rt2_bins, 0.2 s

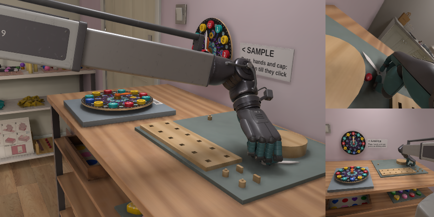R 753 -278 6, -1 -3 -100, -26 -96 4, 0, tips 18 34 103, 19 62 103, 7 33 81, -9 30 73, -16 31 63. Base. Camera 137 -738 350, 55 79 -27, 82 -57 2

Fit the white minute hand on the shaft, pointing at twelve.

0 128 128 128 128 128 128 254 128 128 128 128 128 128 128 127 125 128 127 126 127 127 125 128 128 128
